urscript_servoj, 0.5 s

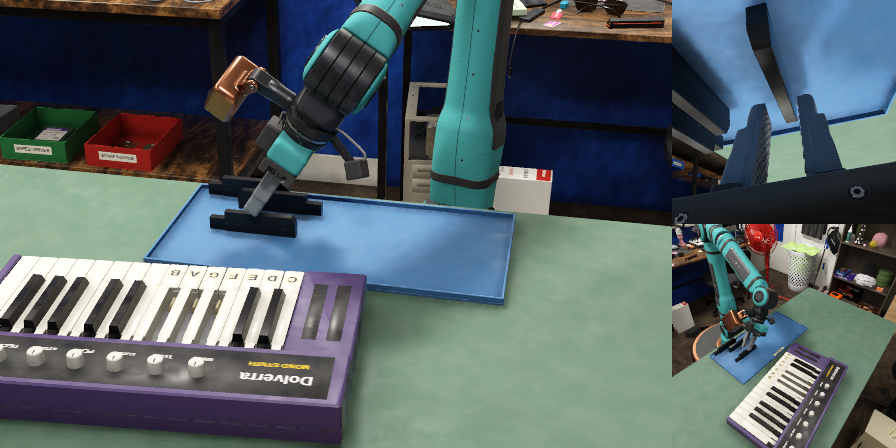R joints 7 -15 124 -34 66 89, 500 -169 53, 7 -53 -84, 99 13 0, 21. Camera 1556 345 660, -82 -31 -48, -35 94 -1
servoj([0.1184, -0.2605, 2.1587, -0.6015, 1.1597, 1.5459])
rq_move(206)

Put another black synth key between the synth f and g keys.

servoj([0.1475, -0.2468, 2.1728, -0.6087, 1.1258, 1.5448])
